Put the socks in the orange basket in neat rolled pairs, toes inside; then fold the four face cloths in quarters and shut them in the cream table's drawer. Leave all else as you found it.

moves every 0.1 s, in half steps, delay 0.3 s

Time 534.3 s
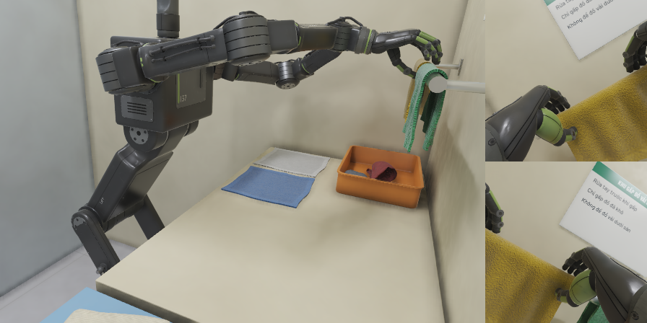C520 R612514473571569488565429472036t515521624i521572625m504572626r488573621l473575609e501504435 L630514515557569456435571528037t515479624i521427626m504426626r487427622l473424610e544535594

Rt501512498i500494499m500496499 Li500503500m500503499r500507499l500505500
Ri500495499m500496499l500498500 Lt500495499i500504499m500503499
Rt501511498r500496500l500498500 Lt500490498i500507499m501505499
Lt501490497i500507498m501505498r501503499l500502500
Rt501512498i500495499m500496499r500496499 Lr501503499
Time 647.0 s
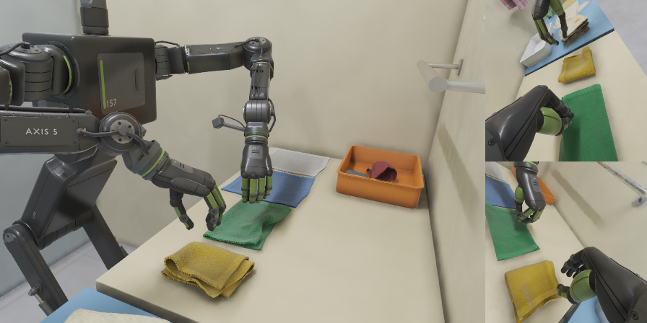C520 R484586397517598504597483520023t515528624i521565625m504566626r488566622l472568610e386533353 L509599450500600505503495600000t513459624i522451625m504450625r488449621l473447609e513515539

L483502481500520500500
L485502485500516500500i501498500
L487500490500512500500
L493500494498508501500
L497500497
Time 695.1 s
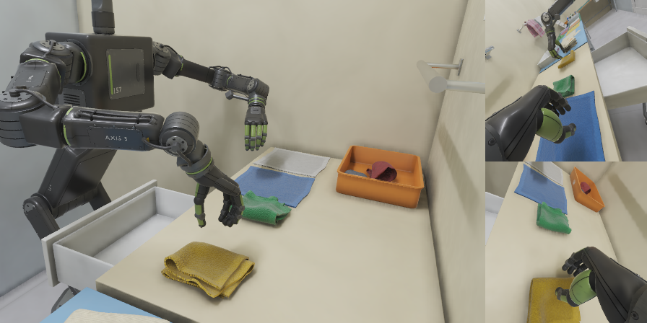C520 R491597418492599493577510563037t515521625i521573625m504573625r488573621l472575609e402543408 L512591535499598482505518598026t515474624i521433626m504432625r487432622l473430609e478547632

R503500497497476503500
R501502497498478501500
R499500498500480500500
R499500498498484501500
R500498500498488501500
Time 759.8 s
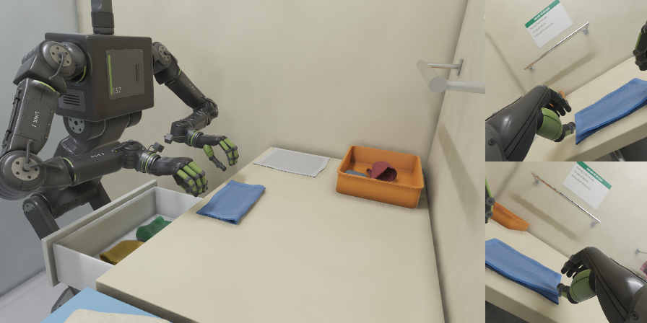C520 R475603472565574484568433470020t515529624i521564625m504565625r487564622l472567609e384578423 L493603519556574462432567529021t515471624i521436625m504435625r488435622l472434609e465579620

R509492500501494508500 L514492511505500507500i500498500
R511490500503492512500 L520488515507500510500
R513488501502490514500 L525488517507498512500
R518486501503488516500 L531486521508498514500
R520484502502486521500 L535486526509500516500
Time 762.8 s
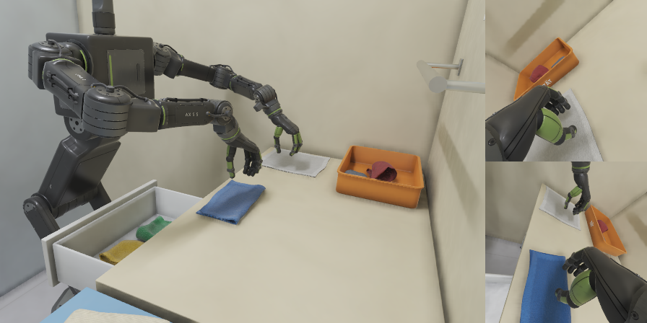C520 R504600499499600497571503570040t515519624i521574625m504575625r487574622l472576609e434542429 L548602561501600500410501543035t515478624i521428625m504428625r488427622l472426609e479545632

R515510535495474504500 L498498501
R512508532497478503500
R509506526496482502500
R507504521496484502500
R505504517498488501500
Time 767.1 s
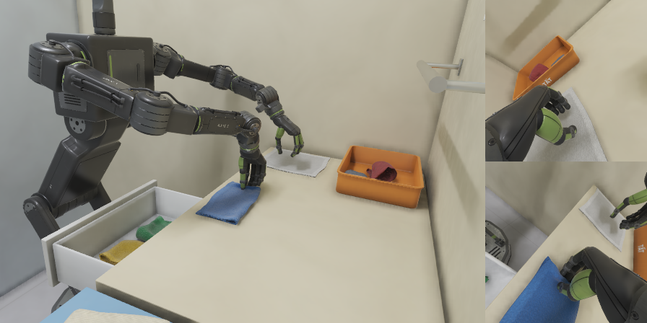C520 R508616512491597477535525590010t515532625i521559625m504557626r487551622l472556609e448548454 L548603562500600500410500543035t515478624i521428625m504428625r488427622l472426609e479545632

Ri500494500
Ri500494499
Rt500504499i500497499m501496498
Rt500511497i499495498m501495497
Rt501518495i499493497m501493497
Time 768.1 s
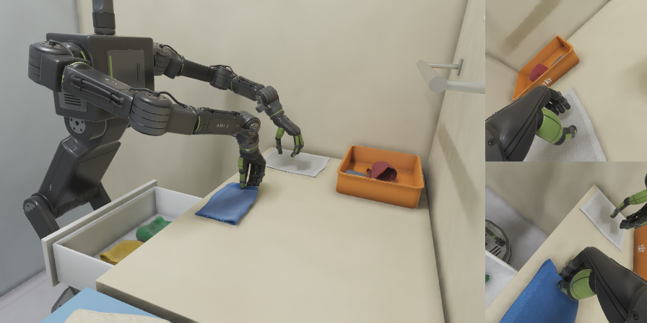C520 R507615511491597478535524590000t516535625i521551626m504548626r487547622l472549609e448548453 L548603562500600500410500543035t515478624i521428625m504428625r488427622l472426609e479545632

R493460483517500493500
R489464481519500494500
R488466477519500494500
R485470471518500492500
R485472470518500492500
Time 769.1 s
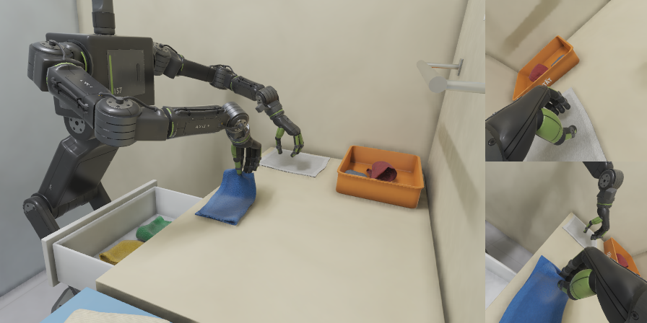C520 R504599502503600507537492593000t516536624i522551626m504548626r487547622l472549609e434549431 L548603561500600500410500543035t515478624i521428625m504428625r488427622l472426609e479545632

hold
R501504506496500502500
R505510515492500501500
R507518525486500504500e532488534
R509526531483500507500e539484544
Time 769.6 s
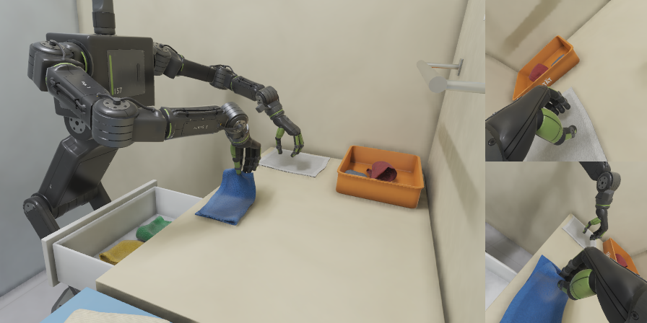C520 R504599502503600507537492593000t516536624i522551626m504548626r487547622l472549609e434549431 L548603562500600500410500543035t515478624i521428625m504428625r488427622l472426609e479545632

R510530533482500508500e538492551
R508532529481500506500e534498553
R509534525481500506500e530502554
R507534521483500505500e527500552
R504530518486500504500
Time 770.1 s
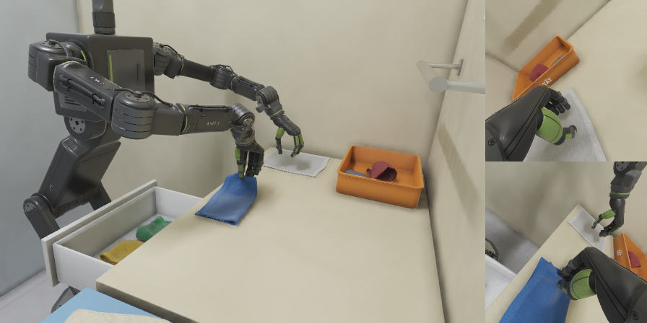C520 R507607510496600492537509593000t516536624i522551626m504548626r487547622l472549609e443546443 L548603562500600500410500543035t515478624i521428625m504428625r488427622l472426609e479545632

R503520512490500502500
R500510504
R498502501498500501500
hold
hold
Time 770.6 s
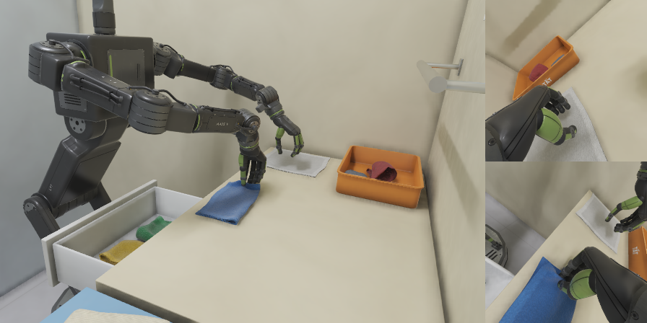C520 R508614513493598481536521591000t516536624i522551626m504548626r487547622l472549609e448547452 L548603562500600500410500543035t515478624i521428625m504428625r488427622l472426609e479545632

R499492503t501518494m501494497
R501488506t500509497i499499499m500503499r499508501l498507501
R501488506t499491500i500514501m499518501r499520502l497519502
R500488504t499479500i500525500m500526500r499530501l500531500
R500486504t500476500i500527499m500526499r500525499l502524499
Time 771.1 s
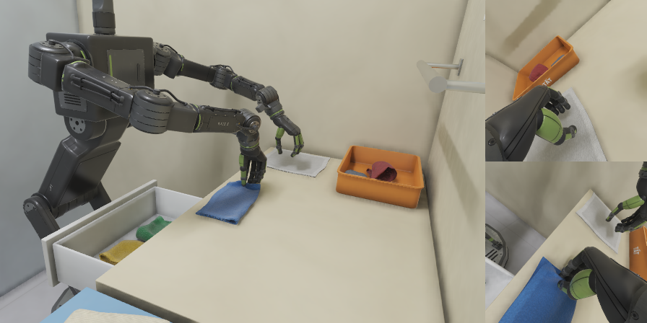C520 R509613514492598480536521591000t516536624i521552626m504549626r487549622l472551610e448546453 L548603562500600500410500543035t515478624i521428625m504428625r488427622l472426609e479545632

R497484503t500485500i500516499r502513498
R497482503t500495500r501505499l502505499
R499482503
R499486503r500501500
R498490501
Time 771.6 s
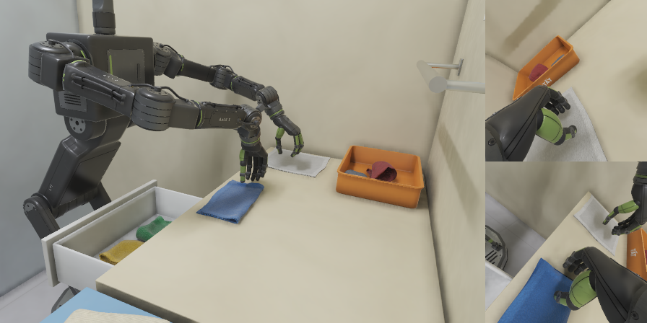C520 R509610515492598480536521591052t515513624i521580625m504579625r487580622l472581610e449545454 L548603562500600500410500543035t515478624i521428625m504428625r488427622l472426609e479545632

hold
hold
R497496497504500498500
R495494493506500498500
R493492490507500497500
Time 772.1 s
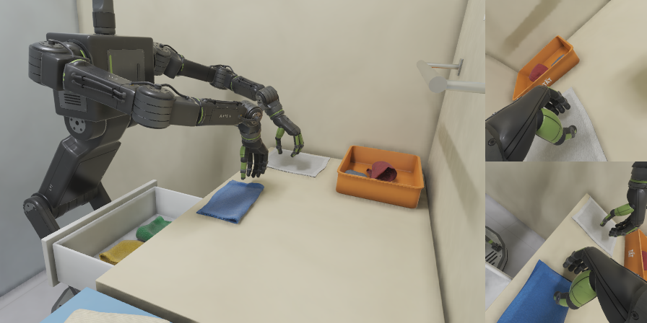C520 R509608516492598480536521591052t515513624i521580625m504580625r487581622l473583610e449544454 L548603562500600500410500543035t515478624i521428625m504428625r488427622l472426609e479545632

R493492490509500496500
R493492490509500496500
R494492492509500496500
R495492493507500497500
R495494493506500498500
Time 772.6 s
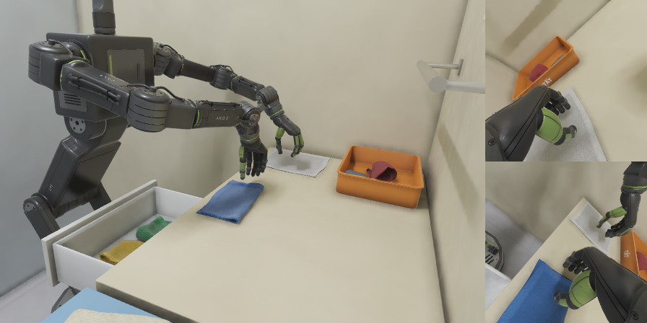C520 R509607514495599487536514592052t515513624i521580625m504580625r487581622l473583610e447545449 L548603562500600500410500543035t515478624i521428625m504428625r488427622l472426609e479545632

R496496495504500498500
hold
hold
R497502499
R496508500
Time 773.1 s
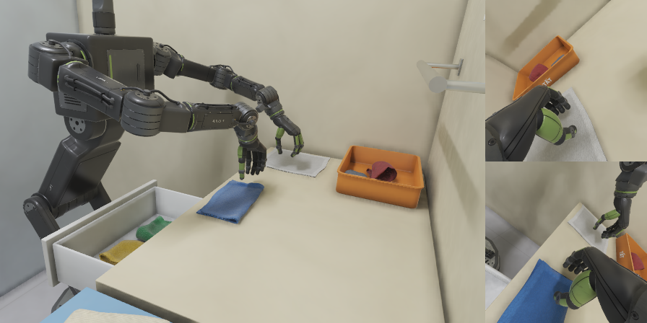C520 R508606513497600492537509593052t515513624i521580625m504580625r487581622l473583610e445546446 L548603562500600500410500543035t515478624i521428625m504428625r488427622l472426609e479545632

R496516500502500499500
R496522500
R495524498502500499500
R496524500
R496524500502500499500
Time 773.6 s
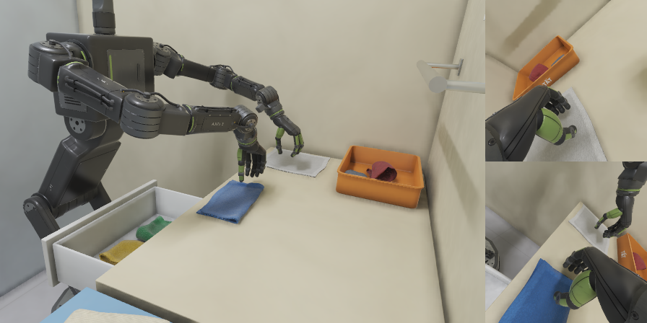C520 R508609513497600492537508593052t515513624i521580625m504580625r487581622l473583610e444548446 L548603562500600500410500543035t515478624i521428625m504428625r488427622l472426609e479545632

R496522500
R497516497e500506504
R496512500e502502506
hold
hold
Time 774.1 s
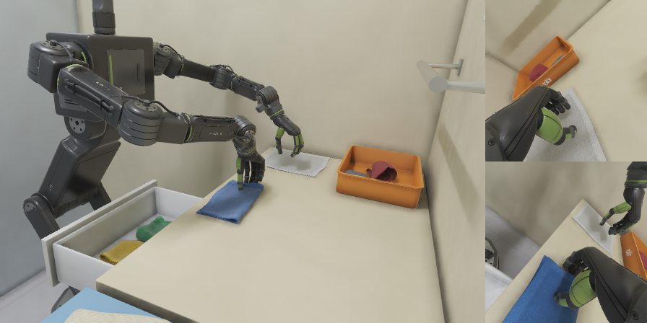C520 R508615513497600493537507593052t515513624i521580625m504580625r487581622l473583610e444552447 L548603562500600500410500543035t515478624i521428625m504428625r488427622l472426609e479545632

R495504493t500505500i500495500m500495500r500495500l500497500
R493504490498500501500
R493504488t500505500m500495500r500495500l500497500
R493504488496500502500t500505500i500495500m500495500r500494500l500497500
R493504490t500504500i500495500m500495500l500497500
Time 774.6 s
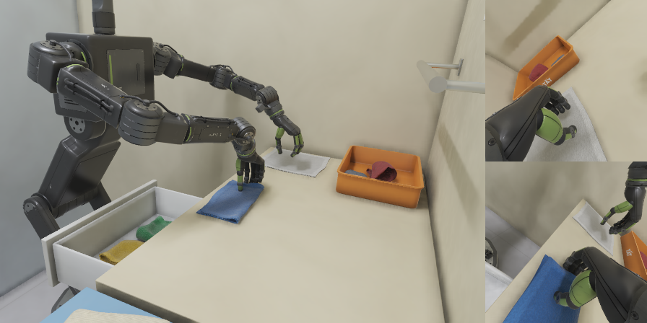C520 R507616513498600494537507593047t515515625i521578625m504577625r487577622l473580610e443552447 L548603562500600500410500543035t515478624i521428625m504428625r488427622l472426609e479545632

R493504490496500502500t500504500i500495500m500495500r500494500l500497500
R493504490494500502500t500504500i500495500m500495500r500494500l500497500
R493504490494500502500t500504500i500495500m500495500r500494500l500497500
R493504490494500502500t500504500i500495500m500495500r500494500l500497500
R493504488494500502500t500505500i500495500m500495500r500494500l500496500
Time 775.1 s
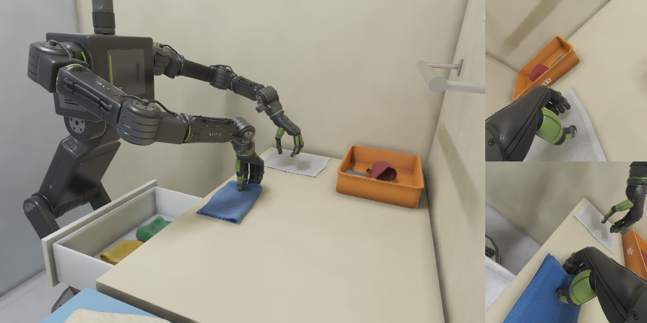C520 R507616511497600492536509593034t515522624i521572625m504569625r487569622l473576610e443551446 L548603562500600500410500543035t515478624i521428625m504428625r488427622l472426609e479545632

R493504490492500501500t500505500i500495500m500495500r500494500l500496500
R493504490492500501500t500505500i500495500m500495500r500494500l500496500
R493504490491500504500t500505500i500495500m500495500r500494500l500495500
R494504492491500504500t500505500i500495500m500494500r500494499l500495500
R495504493t500505500i500495500m500494500r500494499l500495500
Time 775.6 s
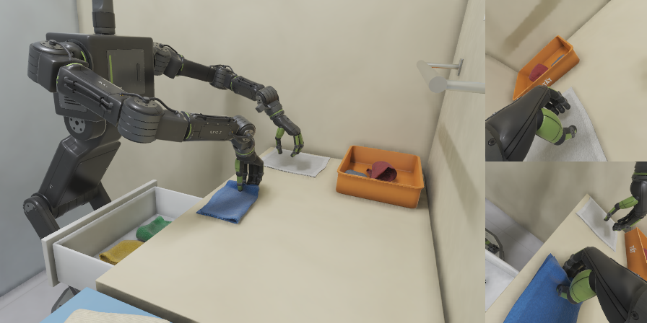C520 R506616509495599487536514592020t515528625i521565625m504562626r487559622l473570610e444550446 L548603562500600500410500543035t515478624i521428625m504428625r488427622l472426609e479545632

Rt500506500i500495500m500494500r500494500l500494500
Rt500507499i500495500m500494499r500495500l500494500
Rt500506499i500494500m500493499r500495500l500494500
Rt500503499i500494500m500493499l500494500
Ri500492499m501493499l500494500
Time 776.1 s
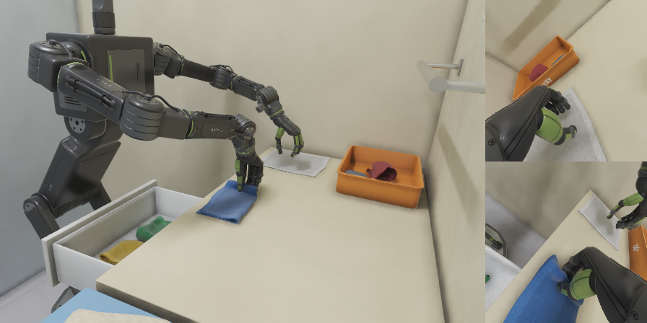C520 R506616509494598483536518592010t515532625i521558626m504555626r487550622l472561610e445549447 L548603562500600500410500543035t515478624i521428625m504428625r488427622l472426609e479545632

Ri500492499l500494500
Rt500507498i500493498m500497498l501494499
Rt500514497i499494498m500495498
Rt501522494i499493497m500493497
Rt502526492i498491496m501492496l500499500
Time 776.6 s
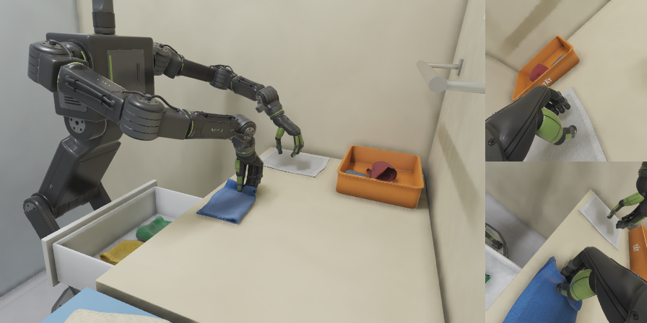C520 R506616508494598483536518592007t515529626i522551626m504550627r487547622l472551609e445549447 L548603562500600500410500543035t515478624i521428625m504428625r488427622l472426609e479545632

Rt502526492m501492496
R497498497t502526492i499491496
R497490497502500499500
R497480497506500498500
R496470495509500496500
R495462493511500495500
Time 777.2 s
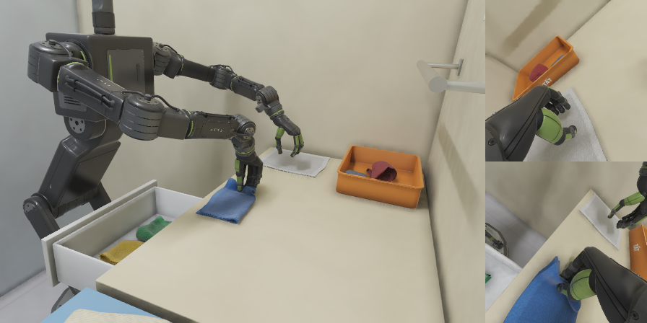C520 R505616508494598483536518592004t514530626i520549625m503550627r487547622l472549609e444549446 L548603562500600500410500543035t515478624i521428625m504428625r488427622l472426609e479545632

R493456490513500494500
R491454480517500495500e480492463
R487456471519500494500
R484462463518500492500
R482470460518500492500
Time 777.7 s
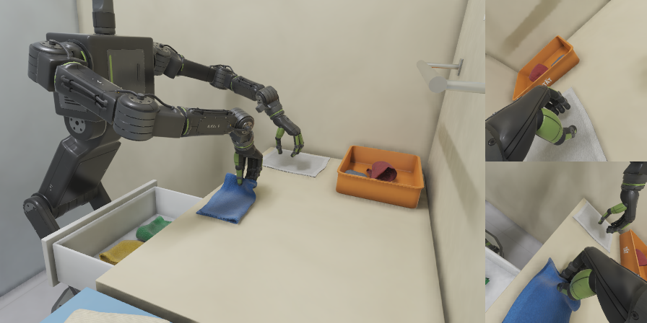C520 R505607507498600492536508593004t514531626i521549625m503550627r487547622l472549609e440547439 L548603562500600500410500543035t515478624i521428625m504428625r488427622l472426609e479545632

R482478458521500493500
R481484456521500493500
R478488455521500493500
R479490452520500491500
R478494450520498491500
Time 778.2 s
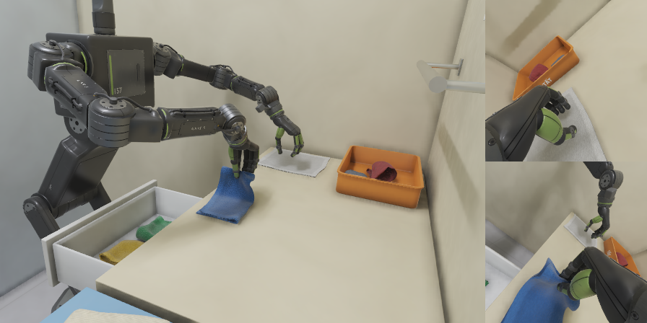C520 R502599497504599510536489592003t514531626i521549625m503550627r487547622l472549609e429550426 L548603562500600500410500543035t515478624i521428625m504428625r488427622l472426609e479545632

R478498450519498494500t503525492e455520478
R479506452519500494500e457520482
R481510452518500492500
R480516454517500493500
R481518456517500493500
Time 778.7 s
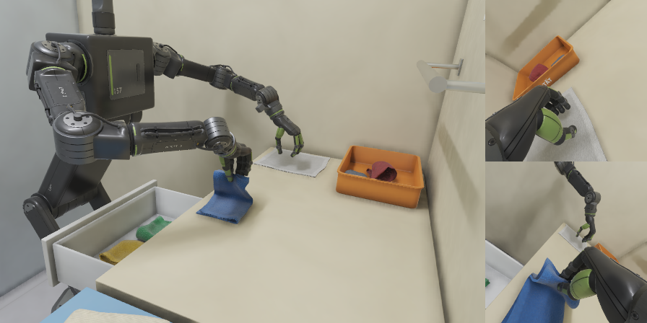C520 R497598485511595528534470589003t514532626i521549625m503550627r487547622l472549609e416556419 L548603562500600500410500543035t515478624i521428625m504428625r488427622l472426609e479545632

R482522460517500495500
R484522463515500495500
R488522472511500495500
R489518481507500497500
R493512488506500498500
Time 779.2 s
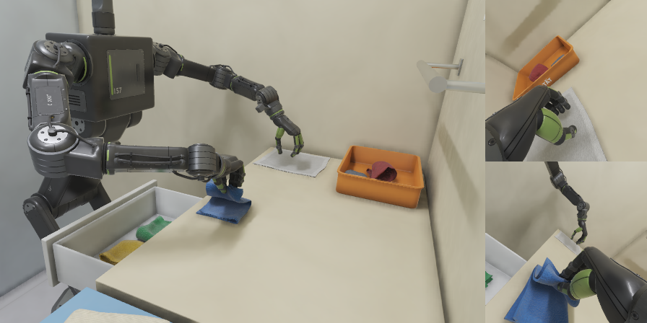C520 R493603474517589543532454583003t514532626i521549625m503550627r487547622l472549609e406563418 L548603562500600500410500543035t515478624i521428625m504428625r488427622l472426609e479545632

R494506492
R497502497
hold
hold
hold
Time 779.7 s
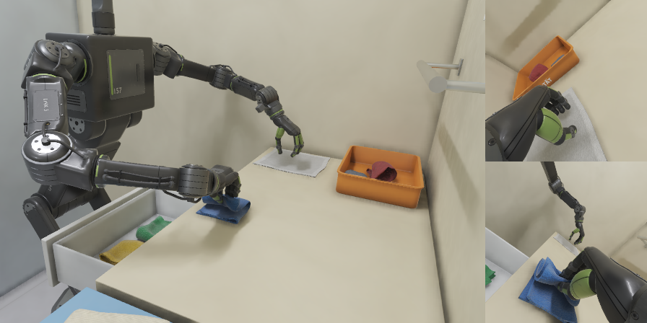C520 R491606470519586547531449580003t514532626i521549625m503550627r487547622l472549609e404566419 L548603562500600500410500543035t515478624i521428625m504428625r488427622l472426609e479545632

hold
hold
R498498501
hold
R498498501
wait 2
R497504497504500498500
R495512493
R493518490506500498500
R493520490506500498500
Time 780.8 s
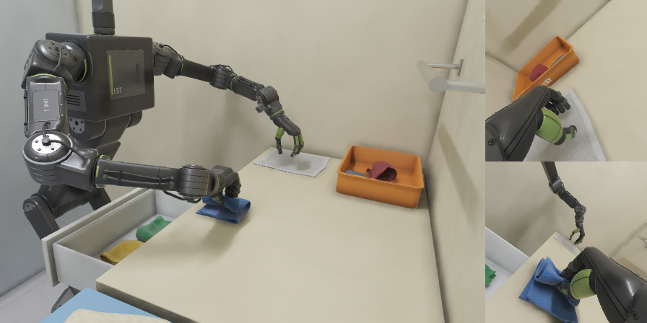C520 R491607470519586548531448580003t514532626i521549625m503550627r487547622l472549609e404566419 L548603562500600500410500543035t515478624i521428625m504428625r488427622l472426609e479545632

R494520492506500498500
R494514492
R498508494502500499500
hold
hold
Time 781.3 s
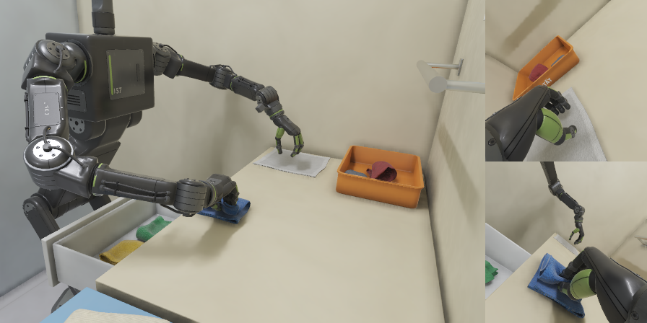C520 R490612468521583552530444577003t514532626i521549625m503550627r487547622l472549609e404569421 L548603562500600500410500543035t515478624i521428625m504428625r488427622l472426609e479545632

hold
R499496503t502522493i499493497m501494496r500502500l500502501
R500494504t501511496i500503500m501503498r500508500l498508501e505492496
R500492504t501499498i500514501m501513499r500516500l499517501
R500492504t501494499i500516501m501513500r500519501l500514500
R498494505t501492500i500517499m501514499r500512500l501512499
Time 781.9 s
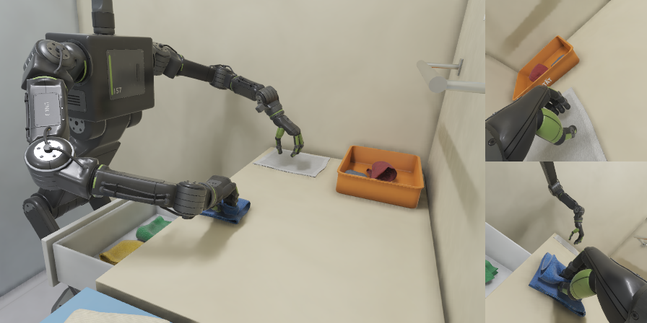C520 R491612468521583552530444577004t514532625i521550625m503552626r487550622l472552610e404569421 L548603562500600500410500543035t515478624i521428625m504428625r488427622l472426609e479545632

R499494503t500495500i500509498m500507499l501506499
R498494501i500502499m500502499
R498494501
R498496501
hold
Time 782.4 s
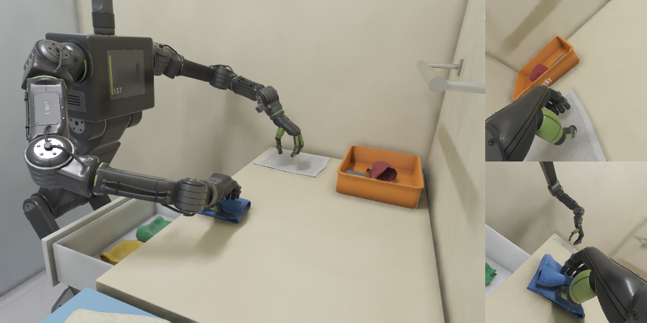C520 R491611469521583552530444577027t515526624i521569625m504568625r487567622l472569609e404568420 L548603562500600500410500543035t515478624i521428625m504428625r488427622l472426609e479545632

R496498495
R493498488
R489496479
R488496472
R488496472
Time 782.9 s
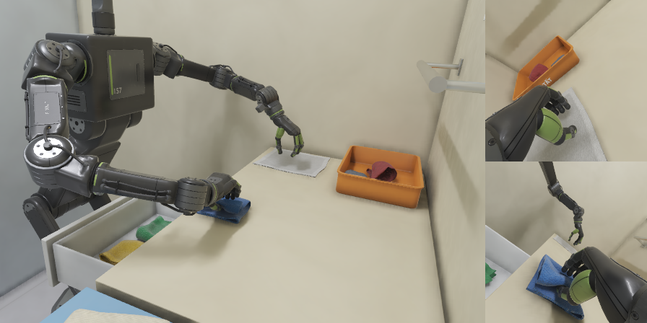C520 R491610468521583552530444577027t515526624i521568625m504567625r487567622l472569609e404568420 L548603562500600500410500543035t515478624i521428625m504428625r488427622l472426609e479545632

R489494479
R492488486496500502500
R493482490491500504500
R495476493488500503500
R496470495488500503500
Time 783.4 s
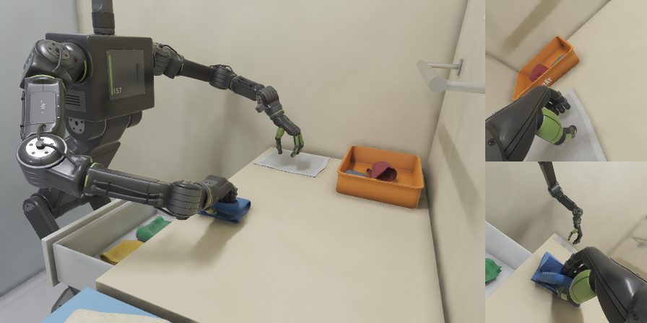C520 R488609462520584551531445578027t515526624i521568625m504567625r487567622l472569609e401567418 L548603562500600500410500543035t515478624i521428625m504428625r488427622l472426609e479545632

R497464497491500504500
R497462499491500504500
R497470499493500503500
R497478499496500502500
R498488501498500501500
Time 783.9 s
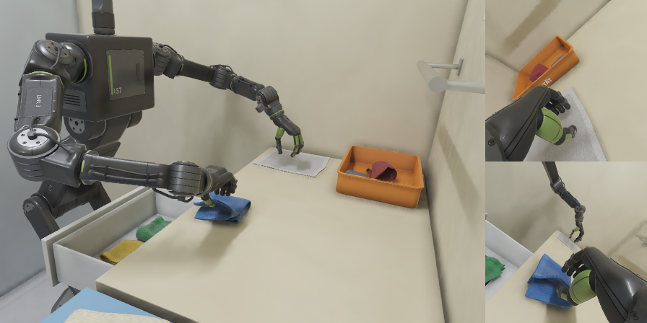C520 R488603461517588543532453582027t515526624i521568625m504567625r487567622l472569609e401562415 L548603562500600500410500543035t515478624i521428625m504428625r488427622l472426609e479545632

hold
hold
hold
R500498504498500501500t500494500i500505500m500506500r500507500l500506500e506492499
R502498510494500502500
R504496520489500505500i500504500
